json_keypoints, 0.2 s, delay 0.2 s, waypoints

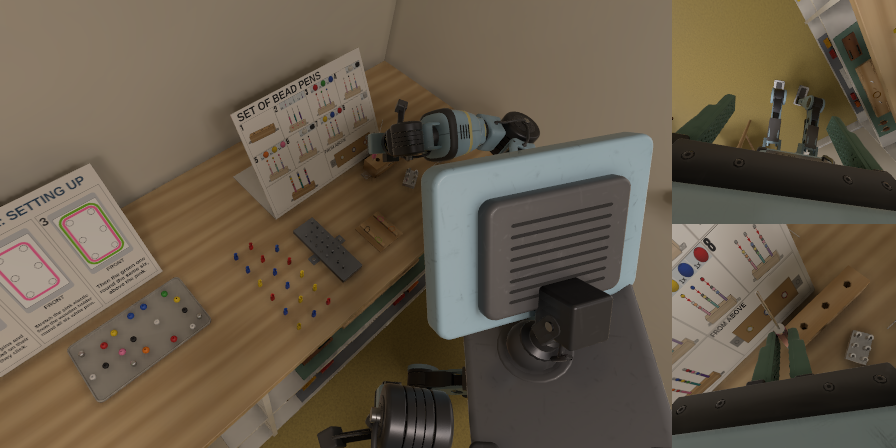R 354 -586 919, 21 -60 -77, -96 -28 -4, 11. L 339 135 1044, 0 0 -100, 0 -100 0, 110. Base. Camera 455 220 1741, -1 -55 -83, -99 -10 8
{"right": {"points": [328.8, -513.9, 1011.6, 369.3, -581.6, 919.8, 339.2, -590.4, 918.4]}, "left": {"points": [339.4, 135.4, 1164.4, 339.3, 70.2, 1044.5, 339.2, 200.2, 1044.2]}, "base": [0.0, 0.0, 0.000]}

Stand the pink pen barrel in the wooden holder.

{"right": {"points": [307.6, -539.9, 993.6, 344.7, -616.8, 908.7, 325.6, -623.3, 908.6]}, "left": {"points": [339.6, 135.5, 1164.3, 339.4, 70.4, 1044.4, 339.4, 200.4, 1044.2]}}
